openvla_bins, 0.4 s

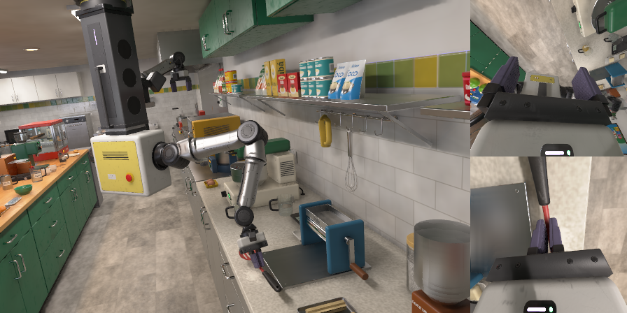R 85 383 1228, 30 92 -26, -93 23 -28, 8. L -309 -389 1997, 11 97 21, 88 0 -47, 94. Base. Camera 1588, -11 -97 -21

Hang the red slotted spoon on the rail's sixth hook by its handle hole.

147 84 119 112 90 91 0 128 128 128 128 128 128 255 128 128 128
